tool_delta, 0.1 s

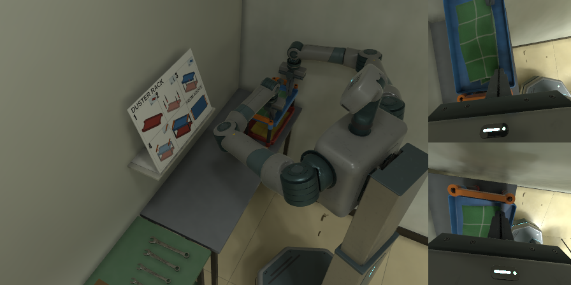R 382 1324 1640, 0 100 -1, 87 0 -49, 3. L 274 1319 1452, 16 94 30, 87 1 -49, 2. Base. Camera 1474, -1 72 69, 100 1 0

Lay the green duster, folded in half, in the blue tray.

R501501500500500500517 L499500501500500500517 B500500500
